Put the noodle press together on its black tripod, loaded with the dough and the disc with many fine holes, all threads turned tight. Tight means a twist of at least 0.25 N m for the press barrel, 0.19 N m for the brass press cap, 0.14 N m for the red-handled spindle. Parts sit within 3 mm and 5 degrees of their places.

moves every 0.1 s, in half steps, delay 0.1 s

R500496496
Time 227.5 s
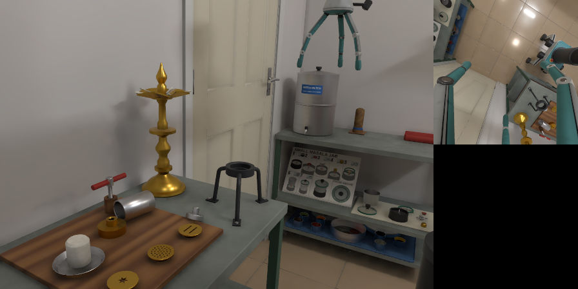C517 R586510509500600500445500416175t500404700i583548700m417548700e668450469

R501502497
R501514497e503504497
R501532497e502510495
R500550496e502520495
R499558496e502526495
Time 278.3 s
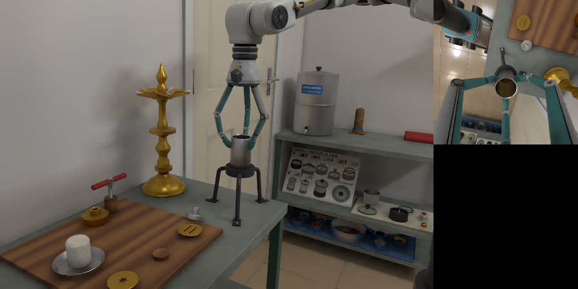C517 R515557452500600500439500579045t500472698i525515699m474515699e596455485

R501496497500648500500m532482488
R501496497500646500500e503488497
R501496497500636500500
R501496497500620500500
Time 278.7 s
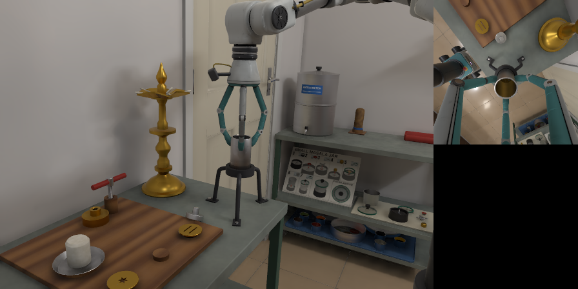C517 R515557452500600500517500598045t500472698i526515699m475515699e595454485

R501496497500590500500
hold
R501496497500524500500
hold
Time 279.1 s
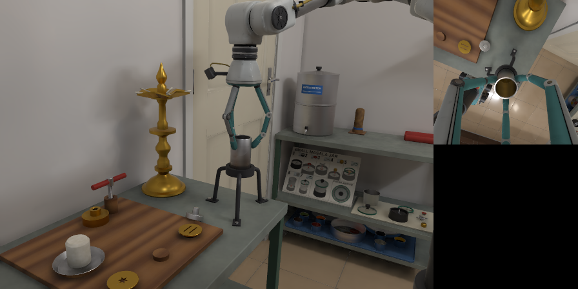C517 R515557452500600500560500580045t500472698i526514699m475515699e595453484

Rt500523493i467483488m531481488
hold
Rt500518495i475487492m523486492
Rt500506499i492495498m508495498
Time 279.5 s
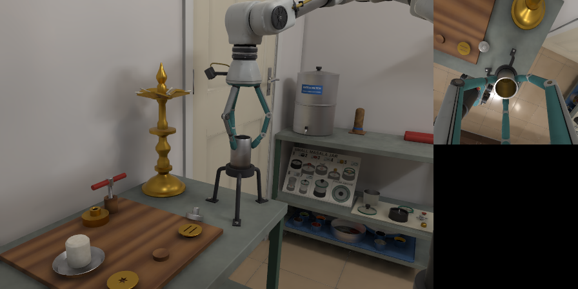C517 R515557452500600500562500578047t500470699i527515699m474515699e595453484

Rt500499500i501500500m500501500
Rt500499500i501500500m499501500
Rt500499500i501501500m499501500
Rt500498500i502501500m498501500
Rt500495500i505503500m495503500
Rt500493500i505503500
Rt500495500m496502500
hold
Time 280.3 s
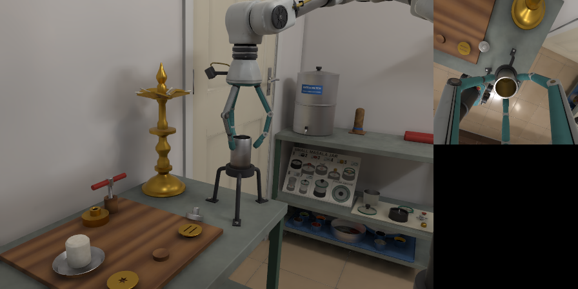C517 R515557452500600500562500578061t500463699i532518699m469518699e596453484

R501498497500496500500
R501498497500472500500
R500498496500444500500e503502501
R500498496500408500500
R500498496500384500500
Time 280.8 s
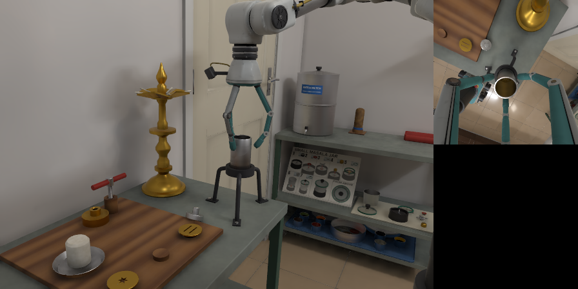C517 R515557452500600500551500586062t500462699i533519699m468519699e596454484

R501498497500368500500e506510504
R501498497500360500500
R499496498501358502500
R499496496500356500500e506510504
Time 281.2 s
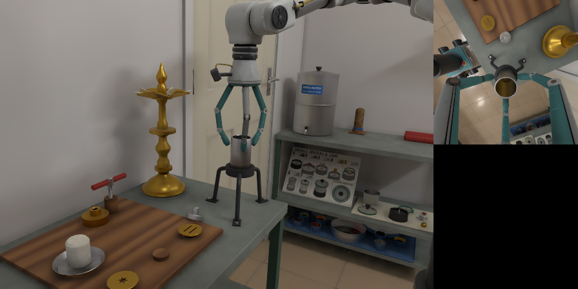C517 R516557452500600500495500600062t500462699i533519699m468519699e596455485

R501498497500356500500
R501498497500356500500e505506502
R501498497500356500500
R501498497500356500500
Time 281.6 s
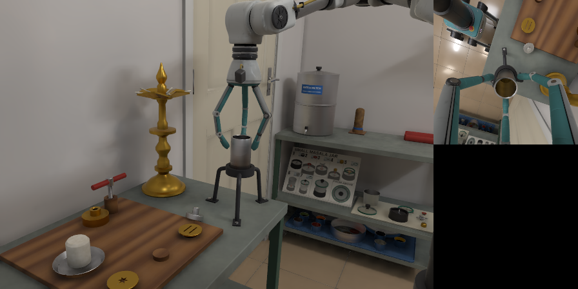C517 R515557452500600500424500565062t500462699i533519699m468519699e596456485

R501498497500356500500e505506502
R499498498500356500500
R499496498500358500500
R500498496500358500500e503510503
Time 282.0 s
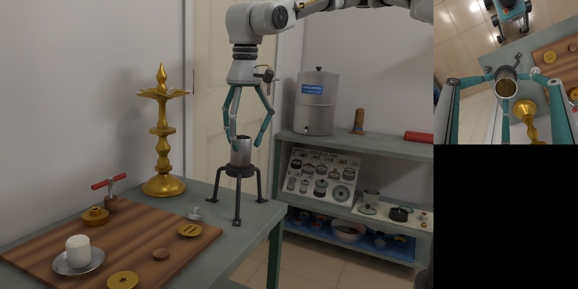C517 R516557452500600500402500478062t500462699i533519699m468519699e596457486

R501498497500356500500
R501498497500356500500e505506502
R501498497500356500500
R501498497500360500500
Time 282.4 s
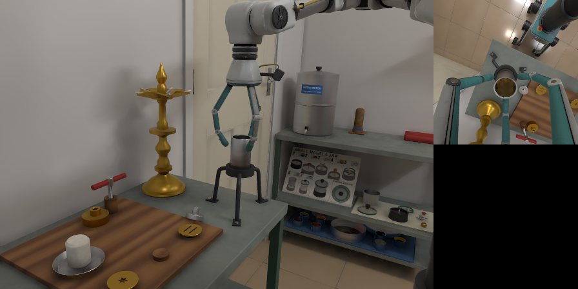C517 R515557452500600500449500414062t500462699i533519699m468519699e597459486

R501498497500374500500e505506502
R500496496500396500500
R499496496500432500500
hold
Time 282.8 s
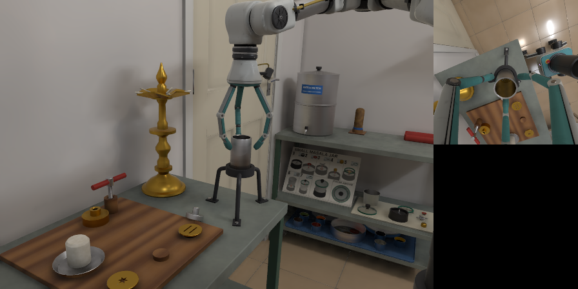C517 R516557452500600500519500402062t500462699i533519699m468519699e597459486

hold
R501498497
hold
hold
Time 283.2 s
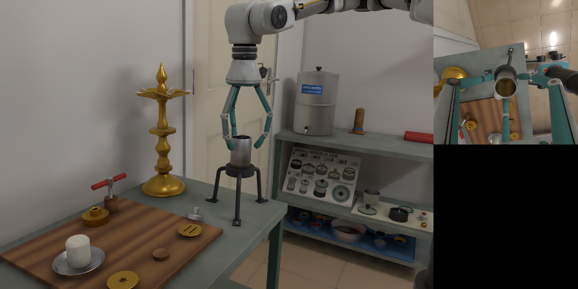C517 R515557452501600500533499406062t500462699i533519699m468519699e596459486

Rt500504500i496498500m504498500
hold
Ri496498500m504498500
Rt500504500i496498500m504498500
Ri496498500m504498500
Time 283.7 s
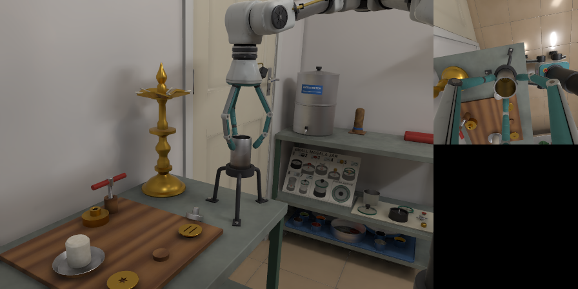C517 R516557452501600500533500406055t500466699i529517699m471517699e597459486

Rt500504500i496498500m504498500
Rt500499500i496497500m499500500
Rt500503500i495497499m505497499
Rt500513497i484490495m517490495
Rt500523494i473485490m528484490
R499498498501514502500t500525492i469482488m531482488
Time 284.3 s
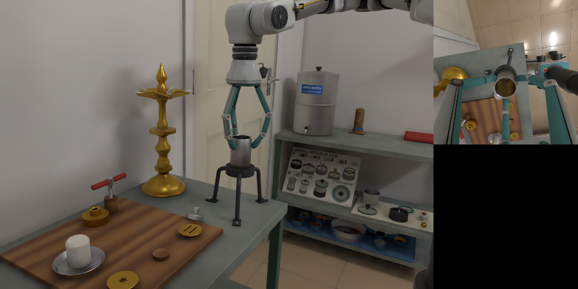C517 R516557452501600500533500406047t500469699i525515699m474515699e597459486

R500496496501542502500t500524493
R500496496500578500500m530481488
R500496496500610500500m529480489e502496499
R500498496502632499500
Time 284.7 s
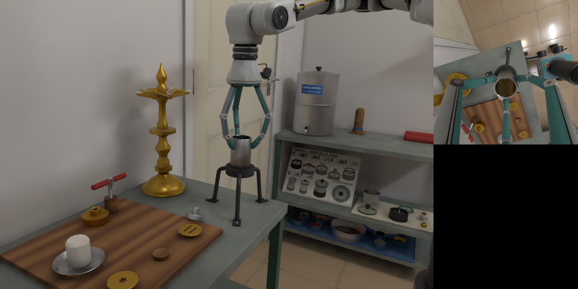C517 R515557452500600500514500401045t500471698i525514699m476516699e597460486

R500496496502642499500e501488497
R501498497502648499500
R501498497500650500500
R501496497500650500500i469484489m529480489e506494500
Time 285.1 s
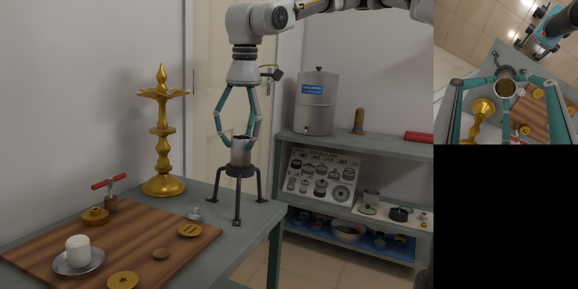C517 R515557452500600500442500419045t500471698i525514699m476515699e596458486

R501496497500650500500
R500496496502650499500
R500498496502650499500e502494499
R501498497502650499500
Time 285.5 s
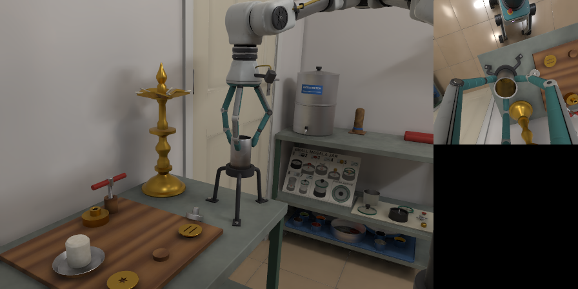C517 R515557452500600500400500490045t500471698i524515699m475515699e596457486

R501496497500650500500e504492499
R501496497500650500500
R500498496500650500500e504490499
R502498495500642500500m530479488
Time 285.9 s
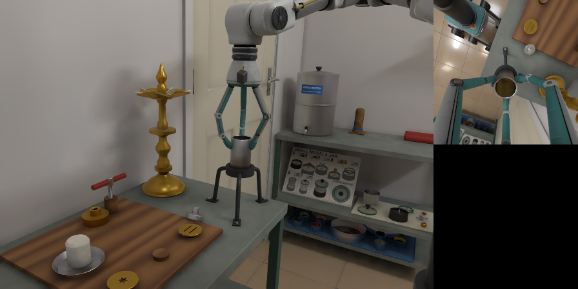C517 R515557452500600500427500568045t500471698i524515699m475515699e596456485

R502496495500630500500
R502496495500610500500
R500496496500592500500t500522494i467486488m527475488e502496499
R500498496500576500500i464492488m523470489
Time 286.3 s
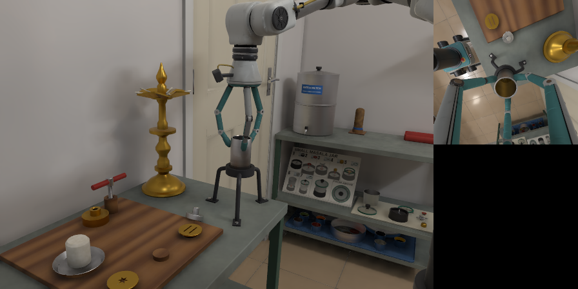C517 R516557452500600500493500600045t500471698i527510699m479520699e596455485

R500496496500562500500i461496488m519466489
R502498495500546500500i462500489m518463488
R505496496502528499500t500522494i463505490m516459488
Ri463508490m515457488
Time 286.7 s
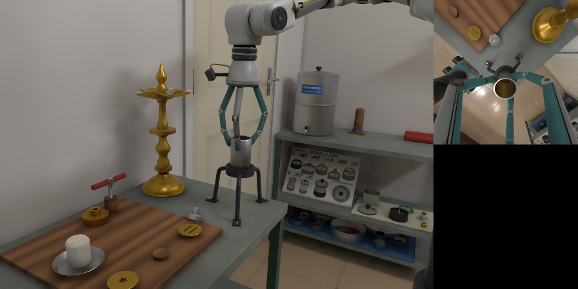C517 R515557452500600500529500596044t500472698i527504698m482525698e595454485

Ri463510490
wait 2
Rt500512497i481502496m508478495
Rt500501500i500499500m500500501
Rt500499500i501500500m499501500
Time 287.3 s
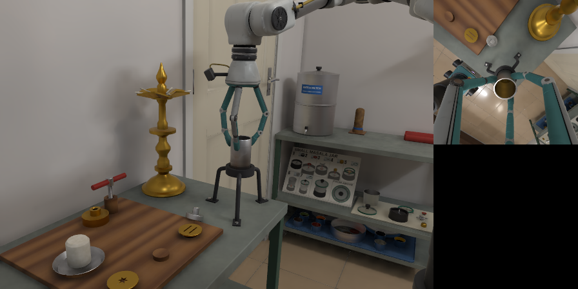C517 R515557452500600500533500594045t500471698i527504698m482525698e595454485

Rt500498500i500502500m498500500
R503498497t500498500i499502500m497500500
R501498497500502500500t500498500i500503500m497501500
Rt500494500i505510500m491499500
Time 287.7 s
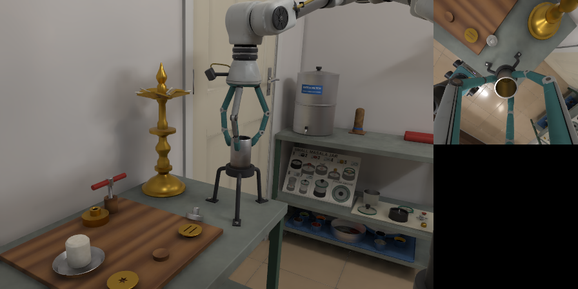C517 R515557452500600500535500594051t500469698i531504699m480526699e595454485

Rt500494501i506511500m490496501
Ri503513500m491494500
Ri499506501m495495501
R499488498m497497500
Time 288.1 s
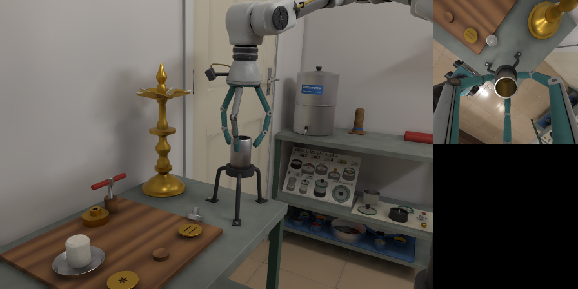C517 R516557452500600500535500594063t500463699i536516699m471523699e596454485

R500472496i498500500
R495438493500496500500m499499500e512474493
R490402487500488500500i499500500e512458487
R478374477500476500500e498444479
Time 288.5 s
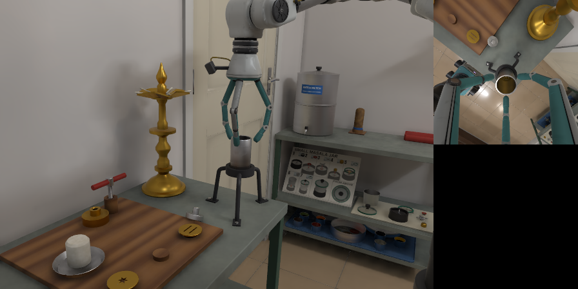C517 R515553452500600500535500594063t500463699i533519699m468520699e596453484

R459364458500466500500e476440473
R436378437499456498500e441442466
R412412417499452498500e405452457
R394452403499450498500
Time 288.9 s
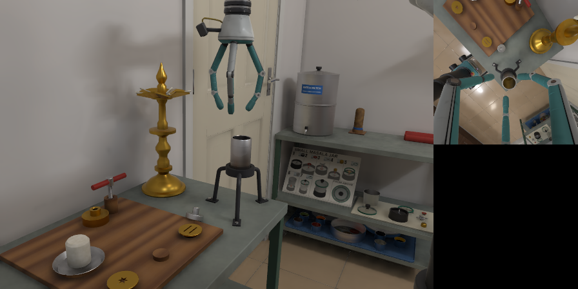C517 R508531445500600500515500599063t500463699i533519700m467519700e593443480

R384492394500450500500
R383524392500450500500
R385546391500450500500e363526443
R386562395498450501500e368538439
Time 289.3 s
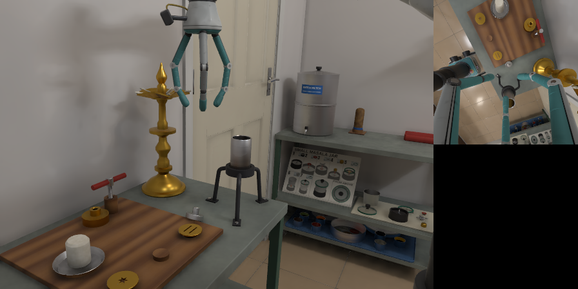C517 R491529430501600500490500600063t500463699i533519700m467519700e571439471

R390572398499450503500e375548436
R393582401499450503500e380560432
R396588402499450503500
R399592405501450502500
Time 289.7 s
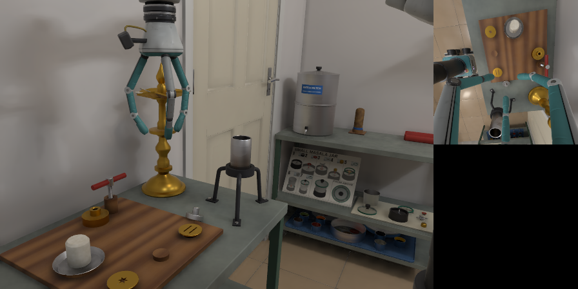C517 R471542412501600500459500591063t500463699i533519700m467519700e549446460

R400596407501450502500
R402600408499450503500e405588409
R403604410499452503500e415592403
R410604416499458503500e424592397
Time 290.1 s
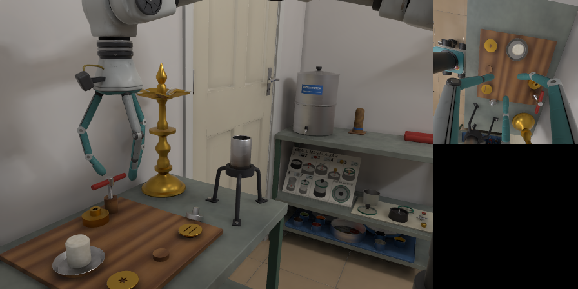C517 R454558397501600500435501576063t500463699i533519700m467519700e531460445

R418602421501470502500
R433588436501482502500
R453568454
R474544472
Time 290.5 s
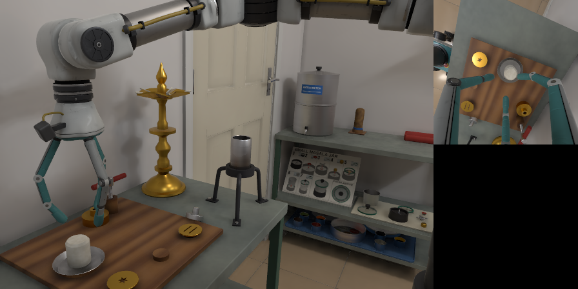C517 R441575385502600500423501564063t500463699i533519700m467519700e519475428

hold
hold
hold
hold
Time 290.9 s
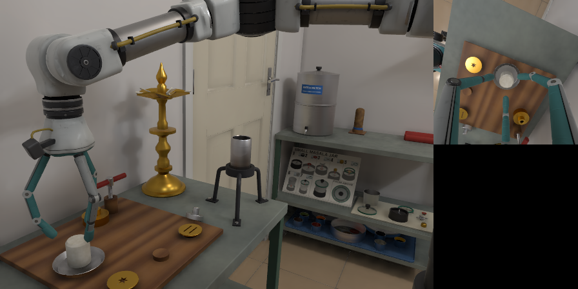C517 R438579382501600500423501564063t500463699i533519700m467519700e517480423

R499516503501500502500t500502500i497499500m502498500
R498532505t500503500i495497499m505497499
R499538503499500503500t500511498i485491497m515491497
R500532500t500502500i497498500m503498500
R500518500t500499501i503502501m497502501
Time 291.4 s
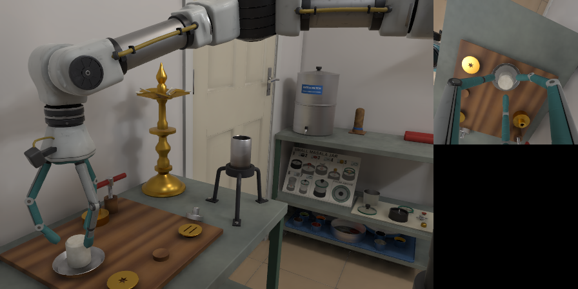C517 R438583383500600500423500564051t500467699i527515699m473515698e517482423

hold
hold
hold
hold
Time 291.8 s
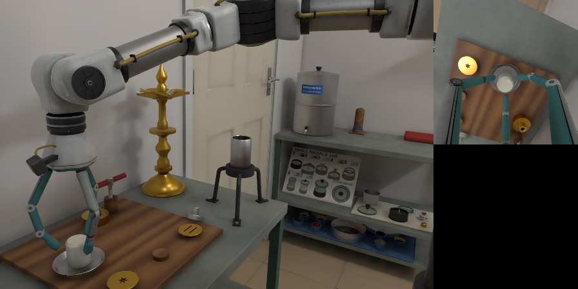C517 R438586383499600500423500564056t500466700i530517700m470517699e517484423

Rt500506500i496497500m504497500
hold
Rt500506500i496497500m504498500
Rt500506500i495498500m504498500
Rt500506500i495498500m504498500
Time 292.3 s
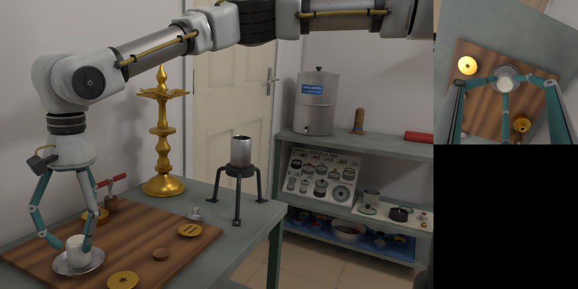C517 R438586383499600499423500564045t500472700i525514700m474515699e517484423

Rt500506500i495498500m504498500
Rt500501500i500499500m504498500
Rt500503499i497497499m503498499
R501490497t500504499i496497499m503498499
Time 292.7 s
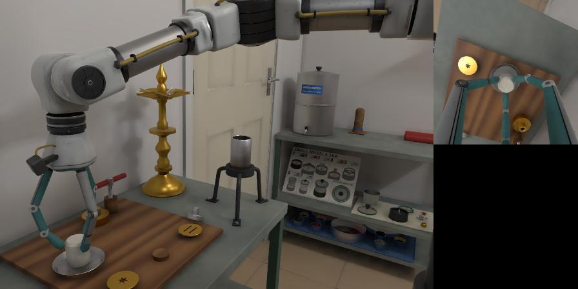C517 R438586383499600500423500564038t500476700i523513700m477513700e517484423

R503474497e499482498
R516454502
R538436515t500503499m503498499
R567426531
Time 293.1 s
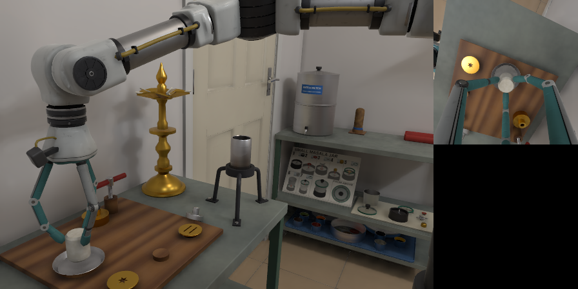C517 R439581383499600500423500563037t500477700i522513700m477513700e517481424

R592418547
R610414559e567414611
R620414568
R622418573501500497500
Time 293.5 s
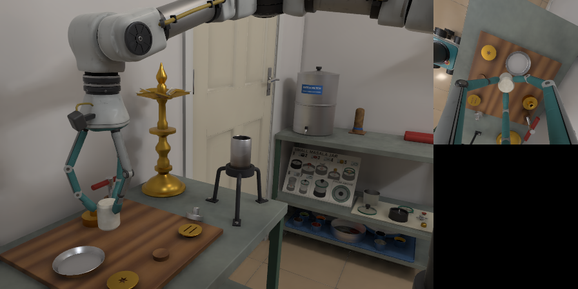C517 R453568391498600500423499564037t500477700i522513700m478513699e525469439

R622422578
R620424583e605440595
R617426586e614442590
R614428590
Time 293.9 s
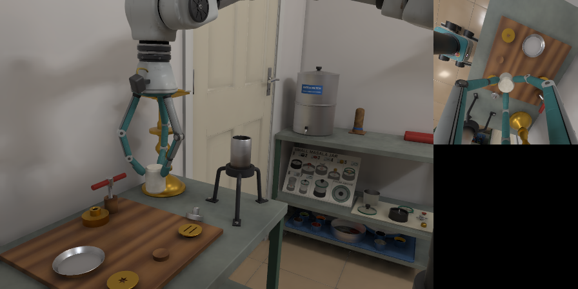C517 R470557403499600500423499564037t500477700i522513700m478513699e541457457

R612432595i496499499
R610434600
R607436604e639478567
R604440607e642482557
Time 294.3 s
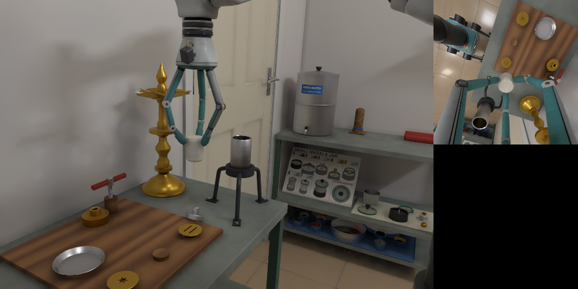C517 R491545422499600500423499564037t500478699i521513700m477513699e562450471

R601446610501500497500
R595456613
R587470609
R570490593
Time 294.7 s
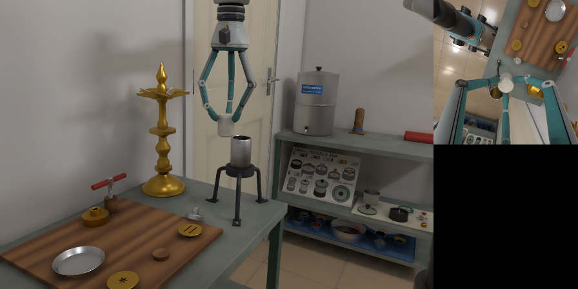C517 R507537441499600500423499564036t500478699i521514700m477513699e586448480

R547508563
R525516535
hold
hold
